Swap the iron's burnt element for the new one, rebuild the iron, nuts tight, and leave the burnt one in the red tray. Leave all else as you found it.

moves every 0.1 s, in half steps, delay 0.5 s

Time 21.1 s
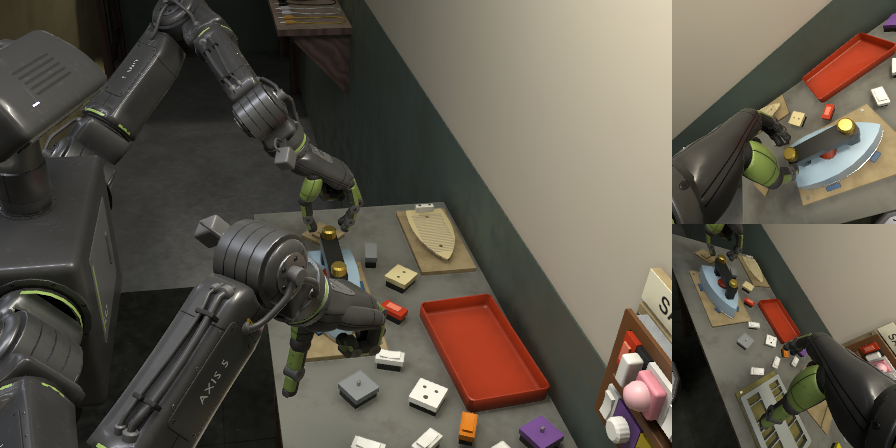C533 R502643398500600501572499569096t515488623i523606624m506606625r490540566l479539560e447631327 L502660496500600499400500495036t515479625i523427626m507428625r490460566l478461559e436603561

L500502504500596500500
L499500503499598498500
L500498500499598498500
L500498500500598500500
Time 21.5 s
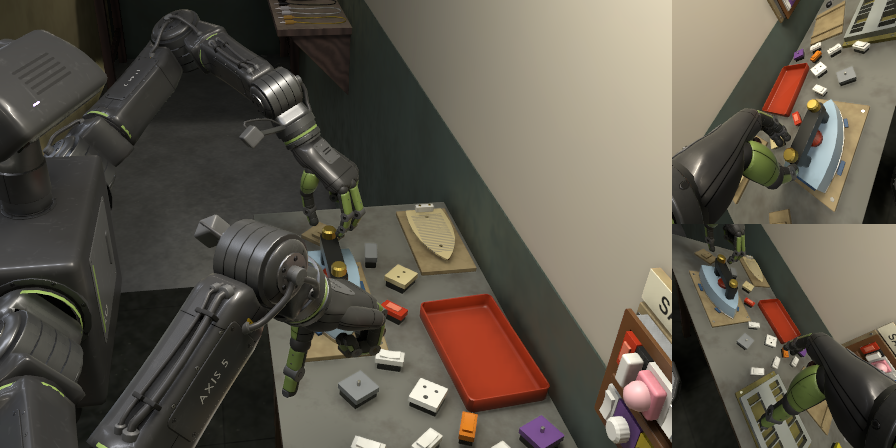C533 R502643398500600501572499569096t515488623i523606624m506606625r490540566l479539560e447631327 L502660496500600500416500554036t515479625i523427626m507428625r490460566l478461559e434613570

L498498501500600500500
L498500501500600500500e565504439
L498500501499598498500e559490435
L498498501499598498500
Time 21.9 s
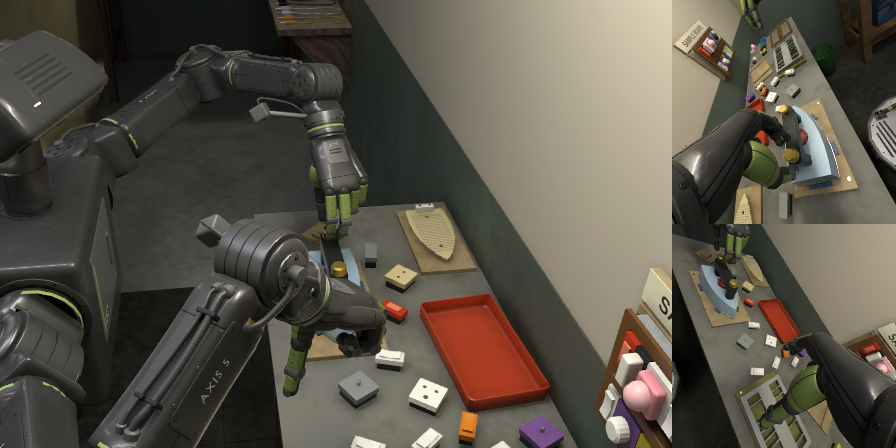C533 R502643399500600501572500569096t515488623i523606624m506606625r490540566l479539560e447631327 L502660497500600499481501598036t515479625i523427626m507428625r490460566l478461559e445631569

L498498501502588499500e550494430
L498500501502578499500e533476440
L498498501501572497500e513434446
L498498501501570497500e499400439
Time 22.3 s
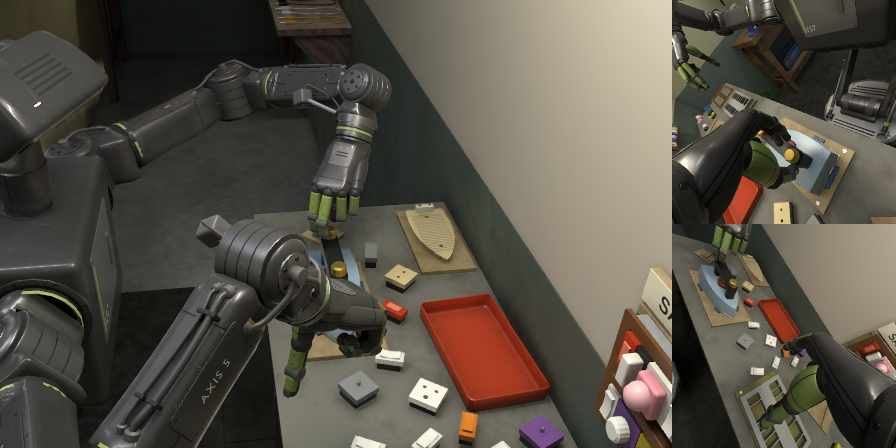C533 R503643399500600500572500569096t515488623i523606624m506606625r490540566l479539560e447631327 L502661496500600499545501589036t515479625i523427626m507428625r490460566l478461559e456633560

L498496501500570500500e492394427
L499498503500570500500e489412424
L497502503499568498500e488434433
L497506503500564500500e492460451
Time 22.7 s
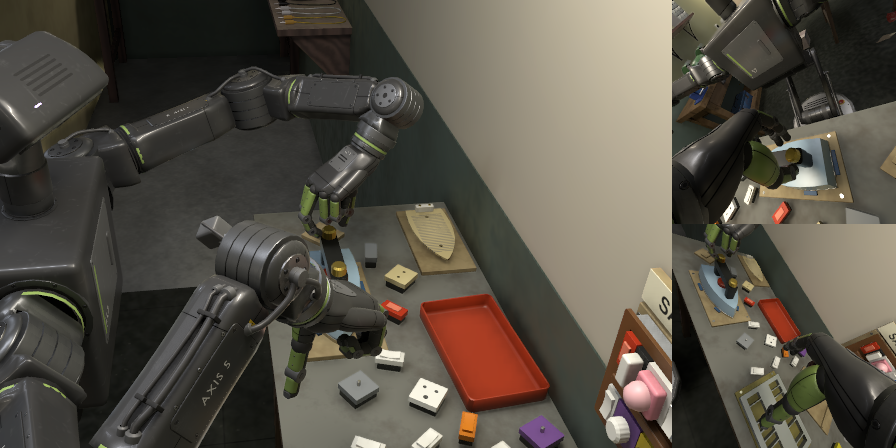C533 R503643398500600501572500569096t515488623i523606624m506606625r490540566l479539560e447631327 L501661496500600498590501544036t515479625i523427626m507428625r490460566l478461559e465630546

L497510503500548500500
L499512503500530500500
L499508503500514500500
hold
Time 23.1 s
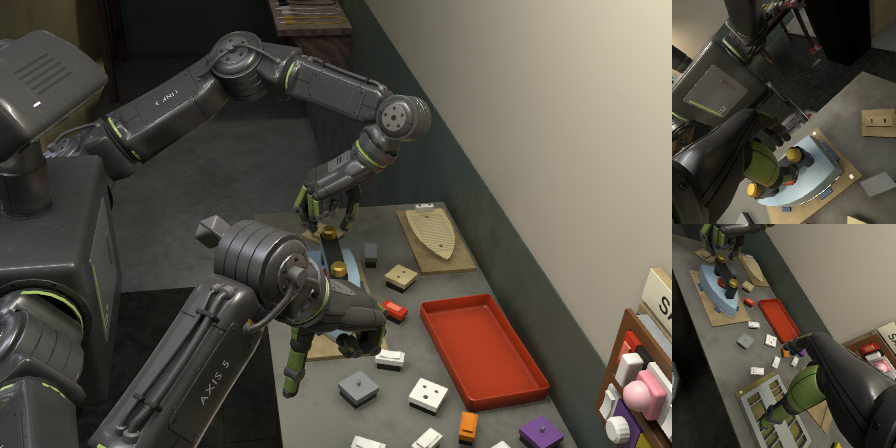C533 R502643398500600501572500569096t515488623i523606624m506606625r490540566l479539560e447631327 L502661495501600499599499487036t515479625i523427626m507428625r490460566l478461559e464607529

hold
L498500501500498500500t500495500i500506500m500505500
L498500501500496500500
L499500503499494498500t500495500i500506500m500505500
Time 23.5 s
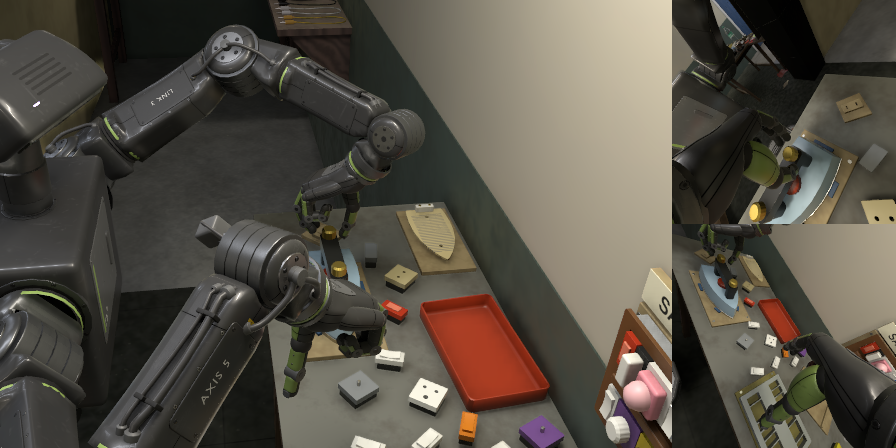C533 R502643398500600501572500569096t515488623i523606624m506606625r490540566l479539560e447631327 L502663496501600499593499462036t515479625i523427626m507428625r490460566l478461559e464605526

L499500503499494498500t500495500i500506500m500505500
L496498502500494500500t500495500i500506500m500505500
L496498502500492500500t500495500i500506500m500505500
L498498501500484500500t500501500m500505500
L498498501500472500500i500501499m500505500e505520517
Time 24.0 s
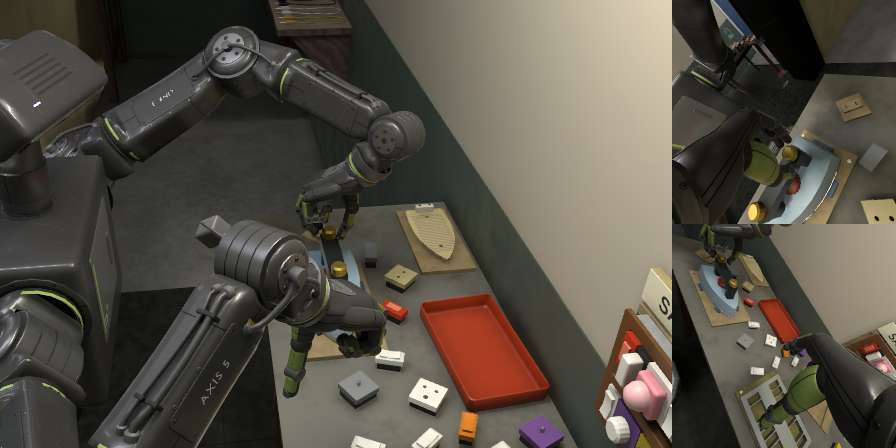C533 R502643398500600501572500569096t515488623i523606624m506606625r490540566l479539560e447631327 L502663496501600499593499463027t515474625i523432626m507432625r490460566l478461559e464605526

L499498503498448501500t500494498i499505498m500501499e508536538
L499500503498426501500t501487497i499507498m499504498r500500498l501500498
L499500503500412500500t501484496i499509498m499505497r500500497
L498498501500404500500t502485496m499507497l501500497e479524571
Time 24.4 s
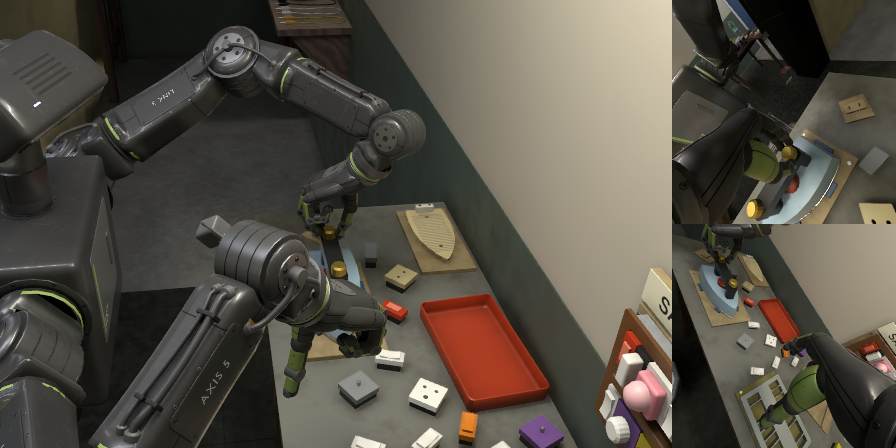C533 R502643398500600501572500569096t515488623i523606624m506606625r490540566l479539560e447631327 L502663496501600499596499471018t515471625i524438626m507438626r490460566l478461559e464606527

L498498501500400500500t502485496i498510497m500507497r500500497e472536586
L496498502500398500500r500500497l501500498e464546592
L496498502500398500500r500500497l500500498e457550591
L498498501500398500500r500500497l500500498e447536582
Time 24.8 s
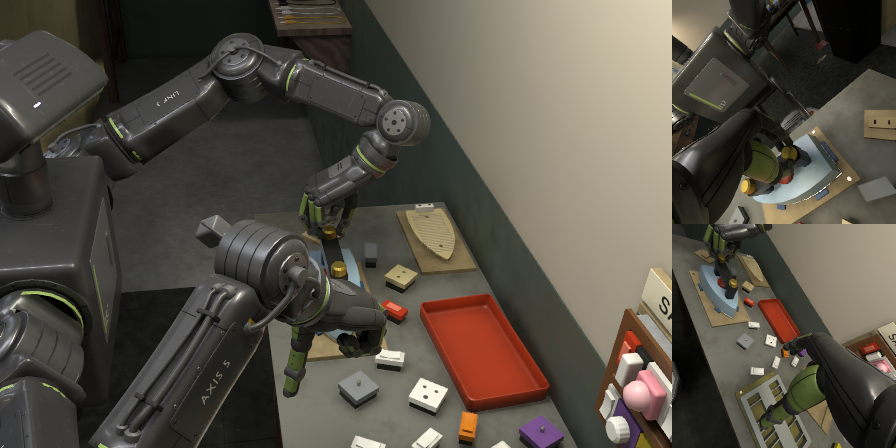C533 R503643399500600501572500569096t515488623i523606624m506606625r490540566l479539560e447631327 L502663496501600499597499523016t514469624i524439626m506439625r490460564l479461558e463611536

L498498501500400500500t503483495l500500498
L496498502500400500500r500499497l500499498e428484556
L496498502500400500500
L498498501499400498500e431460528
